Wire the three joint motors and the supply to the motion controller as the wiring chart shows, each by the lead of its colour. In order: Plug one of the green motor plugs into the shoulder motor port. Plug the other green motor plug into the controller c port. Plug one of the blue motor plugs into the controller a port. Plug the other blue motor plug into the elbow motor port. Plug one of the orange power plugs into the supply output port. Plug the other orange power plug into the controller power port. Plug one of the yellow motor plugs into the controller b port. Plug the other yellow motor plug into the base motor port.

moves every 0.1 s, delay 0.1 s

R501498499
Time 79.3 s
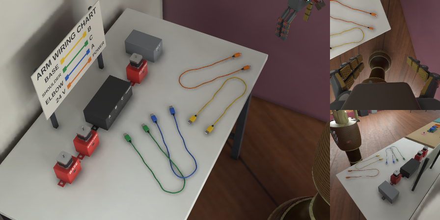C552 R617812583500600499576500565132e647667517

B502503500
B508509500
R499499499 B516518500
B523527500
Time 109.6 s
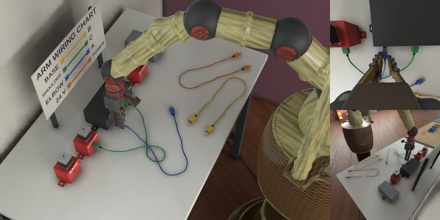C552 R453862517499600499543501590015e526718496

R497498502
R497498503
R496498503
R495498503
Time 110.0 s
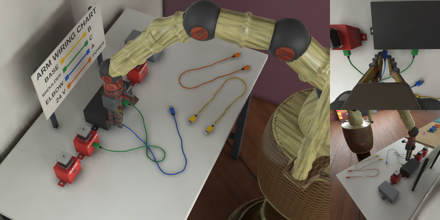C552 R451862517500600499543501590015e525719496

R494497504
R494497504
R493496504
R491496505
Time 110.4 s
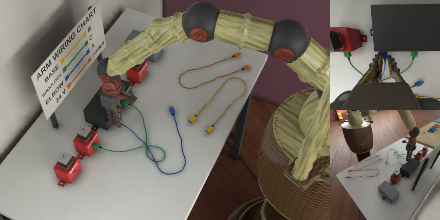C552 R450862518501600499543501590015e524721497

R490496506
R489496506
hold
R494495503
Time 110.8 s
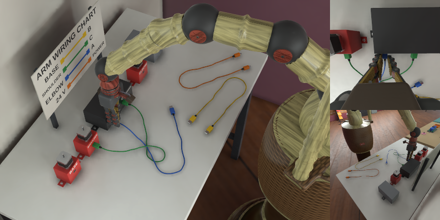C552 R449862519502600498543501590015e523722497

R496496503
R498496502
R500496501
R502497500
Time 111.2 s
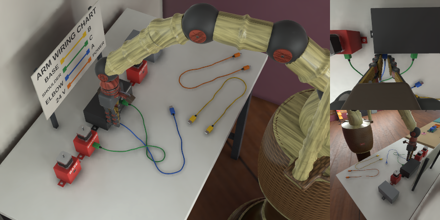C552 R449862519501600499543501590015e524721497

R504497499
R504497499
R504497499
hold
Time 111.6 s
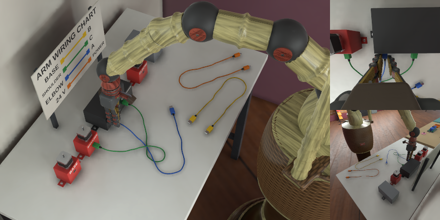C552 R449862519499600499543501590015e524720497

hold
R502497499
hold
hold
hold
